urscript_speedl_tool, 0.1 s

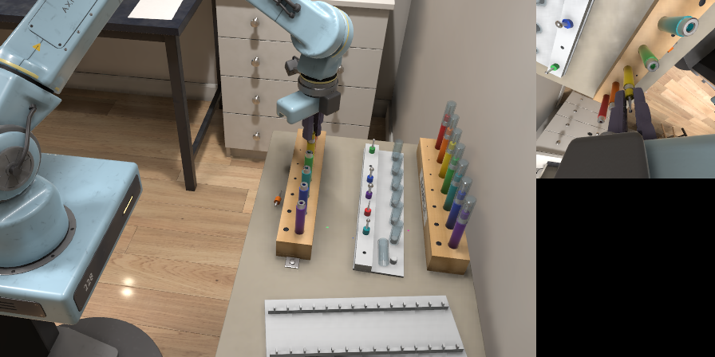R 88 561 759, 0 100 -1, -78 -1 -63, 10. Camera 684, 0 67 74, 100 -1 0

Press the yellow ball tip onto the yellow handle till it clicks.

speedl(in_tool([-0.008, -0.006, 0.000, 0.00, 0.00, 0.00]), a=5)
rq_move(163)
